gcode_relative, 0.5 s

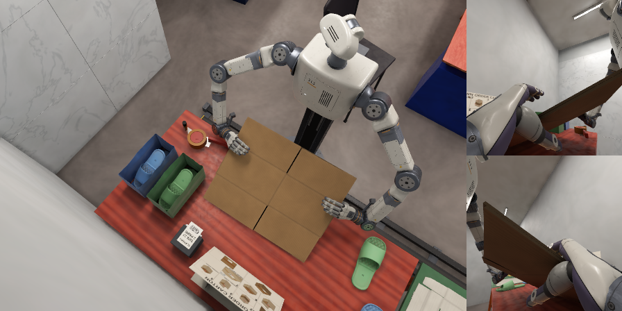R 375 -178 175, -8 98 -18, 53 20 83, 96, tips 16 -9 124, 21 104 125, 4 106 125, -13 107 121, -28 104 103. L 361 293 175, -3 -98 -19, -54 17 -83, 96, tips 16 9 124, 21 -106 124, 4 -106 126, -13 -107 122, -29 -104 102. Base. Camera 987 199 1718, -31 -25 -92, -61 80 -1

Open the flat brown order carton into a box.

T1 G91 G1 X52.8 Y2.5 Z98.9 A4.7 B19.5 C-0.7 S96.0
T1 M100 (thumb) -0.9 -2.7 -1.3
T2 G91 G1 X53.3 Y0.6 Z99.1 A-5.6 B19.2 C0.7 S96.0
T2 M100 (thumb) -0.7 2.8 -1.3
